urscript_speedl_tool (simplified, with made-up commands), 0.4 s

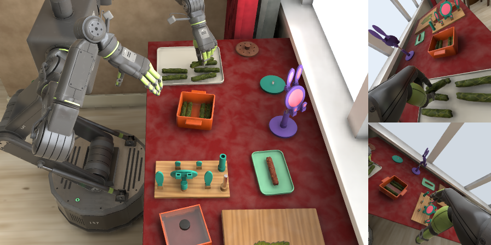R -134 821 845, -1 100 0, 99 1 -11, 96, tips 15 -12 123, 21 106 124, 4 106 125, -13 107 122, -28 104 102. L 66 1067 1233, 0 100 0, -47 0 88, 4, tips 15 -34 124, 15 -62 125, 7 -44 64, -10 -41 58, -22 -41 52. Base. Camera 1142, 0 76 65, 100 0 0

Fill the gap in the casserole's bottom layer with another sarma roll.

right: speedl(in_tool([-0.001, 0.000, 0.000, 0.00, 0.00, 0.00]), a=5)
right: rq_move(0)
right: set_thumb([0.000, 0.000, 0.000])
right: set_index([0.000, 0.000, 0.000])
right: set_middle([0.000, 0.000, 0.000])
right: set_ring([0.000, 0.000, 0.000])
right: set_little([0.000, 0.000, 0.000])
left: speedl(in_tool([0.166, -0.223, -0.043, -0.01, 0.00, -1.12]), a=5)
left: rq_move(255)
left: set_thumb([0.000, 0.000, 0.000])
left: set_index([0.000, 0.000, 0.000])
left: set_middle([0.000, 0.000, 0.000])
left: set_ring([0.000, 0.000, 0.000])
left: set_little([0.000, 0.000, 0.000])
set_base([0.000, 0.000, 0.000])
